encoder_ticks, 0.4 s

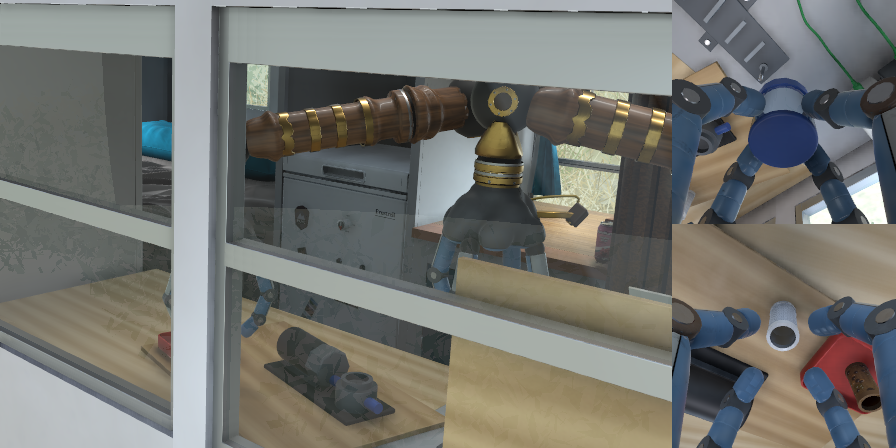R joints -22 90 103 50 -98 -80 83, 899 -256 105, 0 0 -100, -35 -94 0, 60, tips 0 -40 179, 40 0 179, 0 40 179, -40 0 178. L joints 32 83 -79 89 -98 100 158, 749 125 199, 0 0 -100, -21 98 0, 49, tips 0 34 178, 34 0 178, 0 -35 178, -34 0 178. Torso joints 286. Base. Camera 1548 743 538, -64 -73 -22, -76 65 5
1793,3075,3218,2620,930,1139,2997,60,0,-40,179,40,0,179,0,40,179,-40,0,178,2409,2991,1146,3063,936,3186,3848,49,0,34,178,34,0,178,0,-35,178,-34,0,178,286,0,0,2048

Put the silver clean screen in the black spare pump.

1798,3035,3218,2602,956,1162,3002,46,0,-31,178,33,0,179,0,33,179,-33,0,178,2409,2991,1146,3064,936,3186,3849,34,0,21,172,14,-2,169,2,-15,169,-15,0,170,286,0,0,2048
